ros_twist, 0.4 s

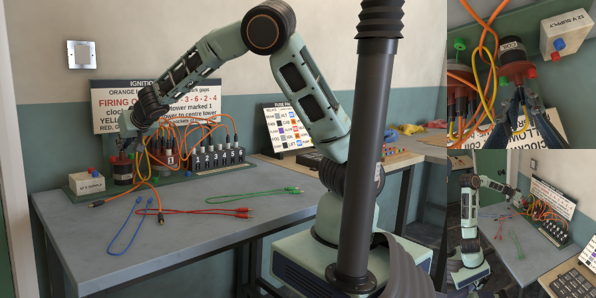R 650 284 144, 84 0 -54, 0 100 0, 13. Base. Camera -398 655 387, 79 -57 -23, -58 -81 2

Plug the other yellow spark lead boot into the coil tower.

twist: {linear: {x: 0.000, y: 0.000, z: -0.025}, angular: {x: -0.01, y: 0.01, z: 0.00}}
gripper: {position: 0.000}
cmd_vel: {linear: {x: 0.000, y: 0.000}, angular: {z: 0.000}}
